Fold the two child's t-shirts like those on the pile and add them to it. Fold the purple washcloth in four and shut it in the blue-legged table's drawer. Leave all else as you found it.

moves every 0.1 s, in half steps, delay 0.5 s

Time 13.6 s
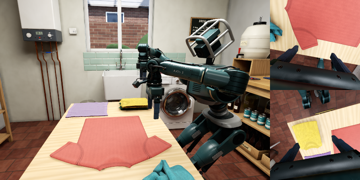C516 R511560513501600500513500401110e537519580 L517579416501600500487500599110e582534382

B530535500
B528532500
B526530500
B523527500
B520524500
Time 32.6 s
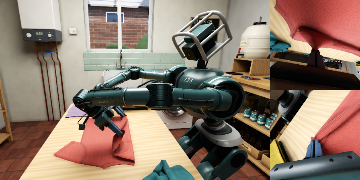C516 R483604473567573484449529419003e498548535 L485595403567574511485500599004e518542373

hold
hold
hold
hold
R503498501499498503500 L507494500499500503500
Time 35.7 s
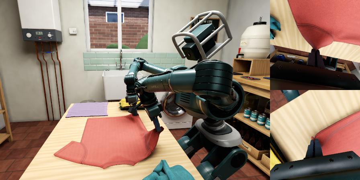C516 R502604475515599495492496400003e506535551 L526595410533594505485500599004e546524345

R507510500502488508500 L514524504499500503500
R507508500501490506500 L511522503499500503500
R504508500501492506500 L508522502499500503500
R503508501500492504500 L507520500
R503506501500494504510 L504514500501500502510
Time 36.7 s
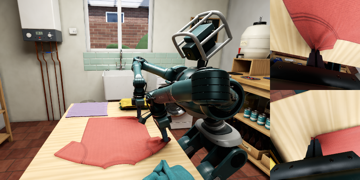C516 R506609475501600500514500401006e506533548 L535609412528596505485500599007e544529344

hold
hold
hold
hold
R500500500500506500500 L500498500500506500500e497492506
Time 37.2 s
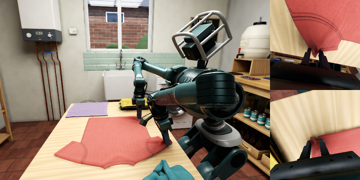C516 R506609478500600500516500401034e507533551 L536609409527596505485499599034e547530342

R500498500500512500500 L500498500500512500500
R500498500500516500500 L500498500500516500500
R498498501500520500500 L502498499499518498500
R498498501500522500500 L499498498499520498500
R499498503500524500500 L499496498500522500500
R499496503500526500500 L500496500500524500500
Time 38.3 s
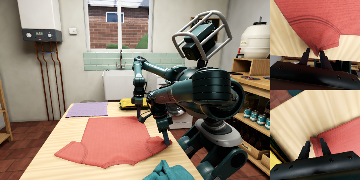C516 R505608479500600500490500400034e508533552 L536608409528596498508500600034e544528344

R498496504500534500500 L500496500499534498500
R499496503500536500500 L501496497499534498500
R499496503500538500500 L501496497502534499500
R499496503500538500500 L500496500502534499500
R499494503500536500500 L500494500499536498500
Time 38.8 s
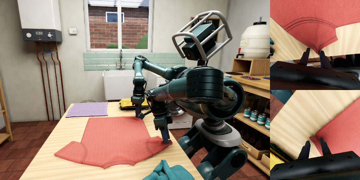C516 R505607480500600500461500408034e509531552 L536607409527596490536500593034e541527347

R497496502500536500500e504488500 L500494500499536498500e490490515
R497496502500536500500 L500496500500534500500
R498496501500536500500 L501496497500532500500
R499496503500534500500 L500496500499532498500
R498496504500532500500 L500496500499532498500
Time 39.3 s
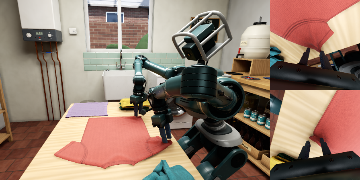C516 R505606480500600500432500426034e509530553 L536606409524595482564499577034e538527350

R498496504500530500500 L500496500502528499500
R498496501500530500500 L502496499502526499500
R498496501500528500500 L501498497500526500500
R499498503500524500500 L499498498500524500500
R499498503500522500500e504490500 L500496500499520498500
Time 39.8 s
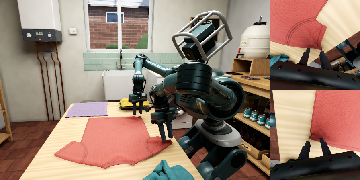C516 R504605481500600500412500452034e510528553 L536605409518595475584498554034e536525353

R498498501500520500500 L500496500499518498500
R500498500500516500500 L500498500500516500500e499492505
R500498500500512500500 L500500500500514500500
R500498500500508500500
L500500500
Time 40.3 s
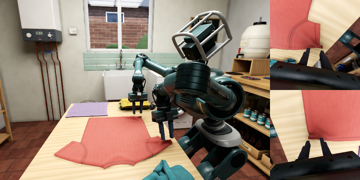C516 R504604482500600500403500475034e511527553 L536604408512595472594497534034e536525354

hold
hold
R500504493 L499500505498496501500
R503510485 L499504510497492499500
R502514480 L498508513496490500500
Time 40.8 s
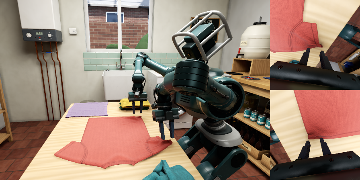C516 R503603482500600500401500485034e511526553 L536603408510595471597497524034e535524355

R502516483 L500512512494486501500
R500518488 L498514508493484500500
R500520496 L498516504493484500500
R499520503 L502520499496488500500
R499518510 L503522494498494501500
R499514514 L503520489
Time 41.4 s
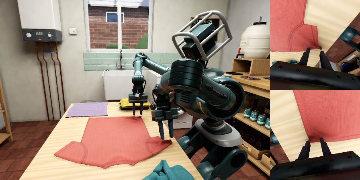C516 R504606478500600500401500485034e509526549 L536605411512594468595499532034e532524359

R499510514 L505516488
R499506510 L505510493
hold
L501504497499498498500
hold
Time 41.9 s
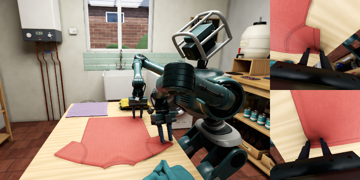C516 R504610479500600500401500485034e508528549 L536610410515593466592500540034e529526361

hold
R498506501502500499492 L499504498499500498492
R497506502502500499490 L496504498499500498490
R494506501 L495504496
R496506500499500498490 L498504497502500499490
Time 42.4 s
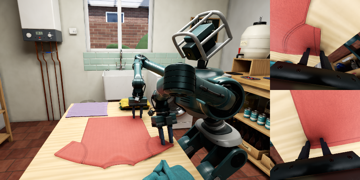C516 R503611480499600500401499485034e508529551 L536611409515593466591500541034e529527360

R496506500499500498490 L495504496502500499490
R496506500502500499495 L496504498501500497495
R496506500 L496504498
R494506501502500499496 L496504498500500500497
R493506500 L494504497
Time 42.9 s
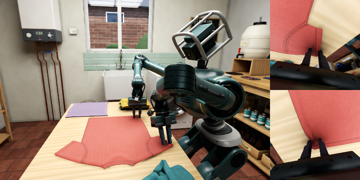C516 R502611480499600500401499485015e508529551 L535611409515593466591501541015e529527360

R496506500 L495504496500500500495
R493506500 L494504497
R493506500500500500500 L494504497
hold
hold
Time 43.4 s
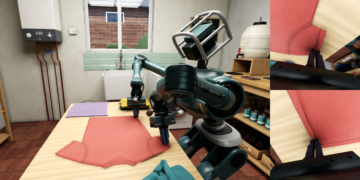C516 R501611480500600500401500485005e508530550 L534611408515593466591500541005e530527359

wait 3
R498504501501500497500 L497498499503502498500
R497502499501500495500 L497490499504504495500
R497500499501500495500 L496482500504502495500
R497496499500500493500 L497476502506502494500e516486491
R496494498502500492500 L492472502506504494500
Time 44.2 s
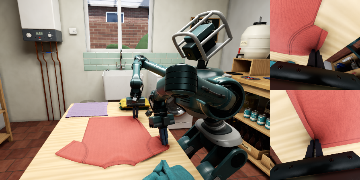C516 R500611480500600500401500485005e508530550 L533611408515593466591500541003e530528359

R498492497501500490500 L488470500508504493500
R498492497501500490500 L486470499508504493500
R496492498501500490500 L481468499509504492500
R492492498503500489500 L474466499509506492500
R492490498502500487500 L468468497509506492500
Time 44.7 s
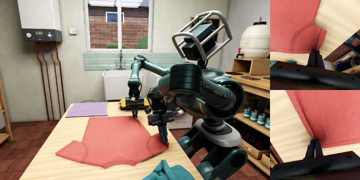C516 R500610479506600501401506485005e507530549 L532606408518594470592494538003e533526356

R490490499502500487500 L463468496510506490500
R489490497502500487500 L460468495510506490500
R487492498504500486500 L455472494511506491500
R487492498503500485500e493500483 L449476492511506491500
R485492497503500485500 L443480494512506489500
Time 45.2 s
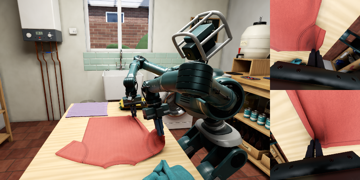C516 R499608479515599502402515485004e506531548 L527598407523594476593486533003e537525352

R483492498504500486500 L440482493512506489500e485506511
R483496498503500485500 L439488491513506490500e483506514
R485496497501500486500 L437494490511506491500e478512517
R485498497501500486500 L437502490511506491500e473518520
R485500497503500485500 L439508491512506489500e472520523
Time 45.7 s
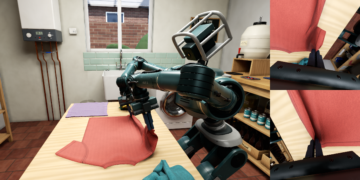C516 R495605478529596505406530485004e504532544 L513590406532594486593472526003e537527351

R486502499503500485500 L443512494513506490500
R486502499504500486500 L448516493511506491500
R487502498502500487500 L452520493511506491500
R489506497502500487500 L457524493511506491500
R490506499502500487500 L460528495509506492500
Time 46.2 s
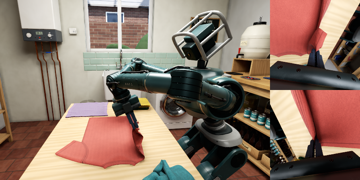C516 R491604477542590506411543486004e501535539 L497588403541591495590461517003e530531357

R493506500502500487500 L466530497509506492500
R493506500502500487500 L473530497509506492500
R495508499503500489500 L479530496509506492500
R496508500501500490500 L485530497508504493500
R497508502502500492500 L488528500508504493500
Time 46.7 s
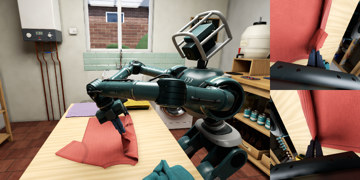C516 R488605477552585508416553487004e499539534 L485593401548588501587452508003e524537362

R498506501502500492500 L491526501506504494500
R499506498502500492500 L495524499506504494500e491514517
R499506498500500493500 L496522498507502496500
R500504500501500495500 L497516499505502497500
R500502500 L500510500
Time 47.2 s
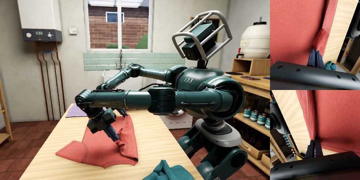C516 R486607477562578510423562488004e497544529 L479602400555583507584445499003e518546370

hold
hold
hold
R498500501 L496500500
R496500500499500503500 L490500499499500503500
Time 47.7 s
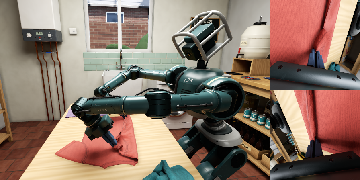C516 R486608476566574511427567489004e497547526 L478607400558581509581442495003e516550373

L486500499499500505500
R495500499498500504500 L484498500500500507510
R493500500498500508500 L484500500500500507504
R490500499499500510507 L483500498499500510500
R490498499497500515500 L482500497498500513497
R489496497498500520513 L485498497497500515516
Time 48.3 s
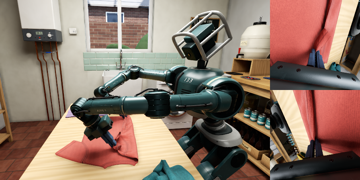C516 R485608477565575510426566489004e497546526 L476607400556582509583444495003e516550374

R487496498497500523500 L485498497498500517500
R485496497496500525507 L482498497498500517509
R480498498496500525500 L479500496497500518500
R475498496496500525500 L476502498496500521500
R470500496496500525500 L470502496496500521500
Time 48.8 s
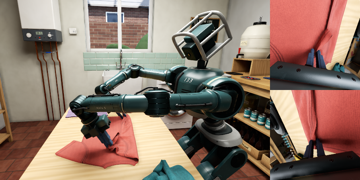C516 R483607476556583509418556487020e497543529 L472607400548588508588452496018e516548373

R465502495496500525504e506480506 L464502493496500521504e504488500
R460504495496500525500 L461504493499500522500e503488498
R457504493496500525500 L459504494499500522500
R459502494495500524500 L462502494498500520500
R460498495497498523500 L464498498497500518500
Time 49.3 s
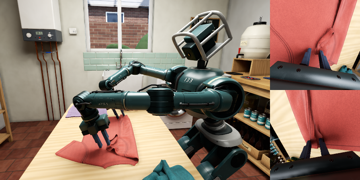C516 R477607475535594506408535486027e499538533 L466607399531595505595469497027e518546370

R461488497498500517500 L468488497497500515500
R462480499497500515503 L470480496497500515503
R463474500498500513500 L472474500498500513500
R467472503497500511500 L475472501498500513500
R473476502499500510500 L479474500499500510500
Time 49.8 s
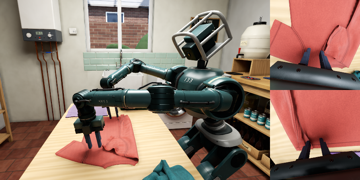C516 R466607474513599502402513485031e500535533 L455608397513599502599487498031e518544370

R476478502500500507500 L484478500500500507500
R487486501500500504500 L491488501
R496496500
L500500500
hold
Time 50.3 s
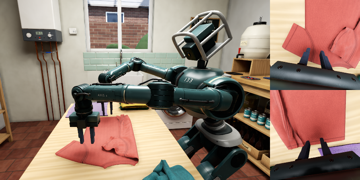C516 R457601474502600500401502485034e501533533 L448601397502600501600498498034e518541372

L497500499498500501500
R493502500 L493502500497506502500
R487506501 L487504501492510502500
R479508500 L482508501488514503500
R475508501500500500497 L476508502486518504500
R469510499 L470510501484522505500
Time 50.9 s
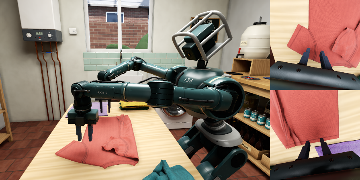C516 R455600474500600500401500485034e501532533 L447600397500600500600500498034e518541372

R467512498 L468512500482524506500
R465512499 L468512500481526507500
R465512499 L466510501481526507500
R465510499 L466510501481526507500
R466512501 L467510503481524507500
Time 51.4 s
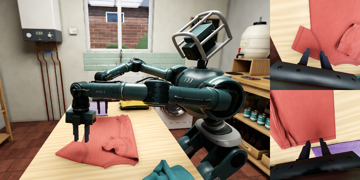C516 R450601474500600500401500485031e500534530 L442601397497600491599502486034e516542378

R468510500 L470510501482522506500
R472510500 L473508502485520506500
R478506499 L478508501487516505500
R484506500 L484506500490512503500
R491504501 L491502501
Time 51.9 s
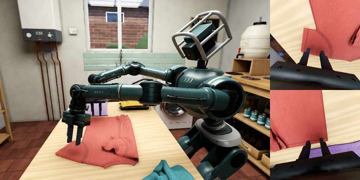C516 R440605474500600500401500485031e497540522 L433605397487596474592502460034e512546390

L496500500498502501500
hold
hold
R497508499 L500510500
R496518500 L497520499
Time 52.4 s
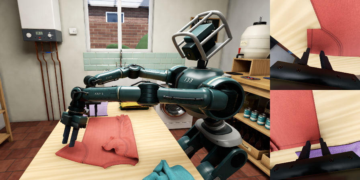C516 R435607474500600500401500485031e496544517 L428606397480592467586500449034e511548395

R497526499 L497526499
R497524499 L498522501
L499512503
R500506500
hold
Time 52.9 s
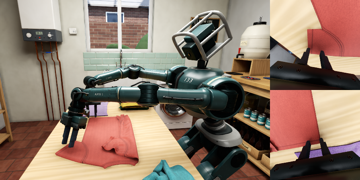C516 R435608474500600500401500485031e496545516 L427608397480592467586500448034e511550397

hold
R501506502500500500492 L502504499500500500492
R503506501500500500490 L502504496500500500490e502490492
R505506501 L504504495
R505506501501500502490 L505504497500500500490
R507506500 L507504496500500500490
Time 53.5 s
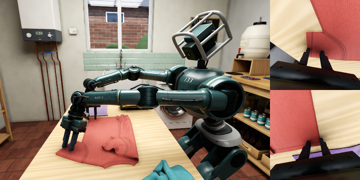C516 R434611473500600500401500485031e496546516 L427611398480592467586500448034e511552397

R505506501500500500497 L504504495500500500495
R505506501 L504504495
R505506501500500500497 L504504495501500497497
R505506501 L506504494
R505506501 L507506496500500500495
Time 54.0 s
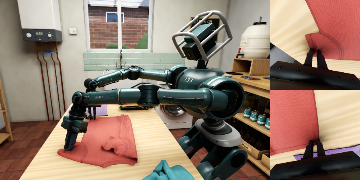C516 R436611474499600500401499485012e496545518 L429611397479592467585501448014e511549394

R508506502 L506504494
R508506502 L504504495
L502506496
hold
hold
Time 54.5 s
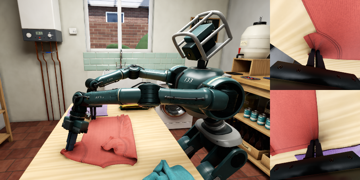C516 R437611474499600500401499485004e496545519 L430611396480592467586500448004e511549392

R503504501500500500500 L502498499503496501500
R503502501499500503500 L502490499504494502500
R503498501500500507500 L503480501504492507500
R503496498498500508500 L505474501505490509500
R503492498499500510500e505480516 L508470502506488510500
R502490499499500510500e508478518 L514470504506486510500
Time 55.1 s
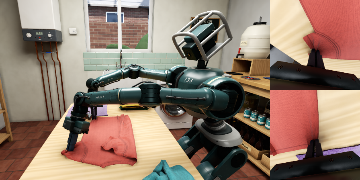C516 R438611474499600500401499485004e496544521 L430611396479592467586501448003e512547389

R504488500498500513500e507476519 L518466503507484512500
R506490499498500513500e509478523 L524466505510484513500
R508488498498500513500e510480525 L531464505510482513500
R509488499496500514500 L536466507510482513500
R512488500497500515500 L543468507508482514500e529458462
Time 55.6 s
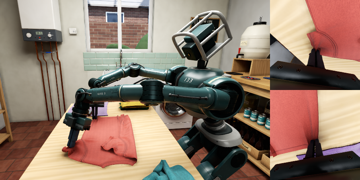C516 R438609474492600499402492485004e497540525 L432605396475592469590509457003e514541383

R514488501497500515500 L549470509509480516500
R514490501498500517500 L555474507511478515500
R513492502498500517500 L558478508512478516500
R514492501496500516500 L561484509512480516500
R515494503496500516500 L563490510511480515500e533474469
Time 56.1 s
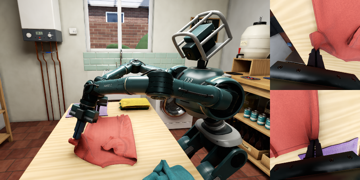C516 R440606473479598497403479485004e500535532 L440596398469591472593524472003e520531373

R517498502497500515500 L562498511511478515500
R517498502498498517500 L559506510509478516500
R515502503498498517500 L555512507511478515500
R513502502497500515500 L552516507512480516500
R512506500496500514500e503510517 L546522508511480515500
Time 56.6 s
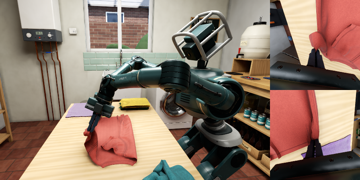C516 R443604474465594495407465486004e502530537 L453590400461588473592538491003e528525364

R512506500497500515500e501516518 L541524506510480513500
R508508502499500514500 L533528504508482514500
R507506500498500513500 L527528503508484514500
R504508500497500511500 L520530502509484511500
R504508500497500511500 L514528504508484509500
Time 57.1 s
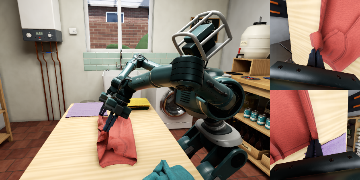C516 R448604475450586492415450487004e505528542 L470592402452583473584553514003e534522357

R503508501499500510500 L511528503506486510500e488510507
R503508501499500510500 L507524500505490509500
R502506499498500508500 L504522500504492507500
R502506499499500505500 L503518501504492507500
L500510500
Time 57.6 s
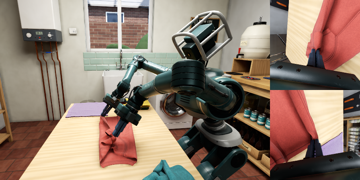C516 R450606475440579491422439488004e505531545 L478599404447580471574560531003e533526356

R500502500501500502500 L500504500501498502500
hold
hold
hold
L493488500500502496500
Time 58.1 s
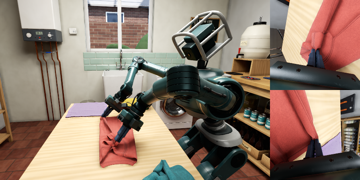C516 R450607475434575490426433489004e505533545 L479605404444577469566564539003e531528357

L487478498501506490500
L483470498502508487500
L482468497502508487500
L477466497501508486500
L476466495502510483500
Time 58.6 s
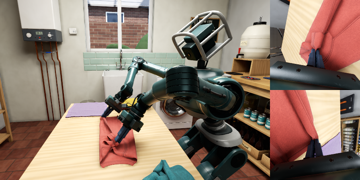C516 R450608475434574490427433489004e505533545 L479604404444577469566564539003e531528357

L472466495502512480500
L470470496501514478500
L465476495501516478500e494494510
L462482494503518477500e489500513
L455484494506518478500e483508514
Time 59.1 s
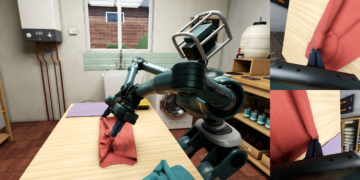C516 R450608475434574490427433489004e505533545 L473596403453585475577553534003e534525355

L449488492505520476500
L447490492505522476500
L452494493505522476500
L467496496504516484500
L485500497502508492500
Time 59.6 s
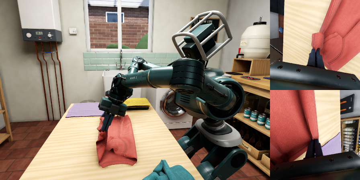C516 R450607475434574490427433489004e505533545 L464590402469594484591535523003e532524358

L502506499497498506500
L516514500494486517500
L527520503493482525500
L531524505493482525500e521484481
L533528504493482525500e516484488
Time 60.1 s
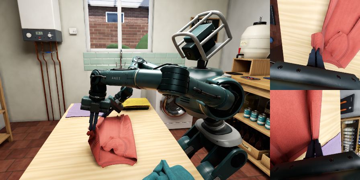C516 R450608475434574490427433488004e505533545 L454588400483598492598518510003e526529364

L533526504494482522500e513488490
L530524504498484520500e509494492
L528524505500486521500
L526524506499486519500
L525522504499486519500
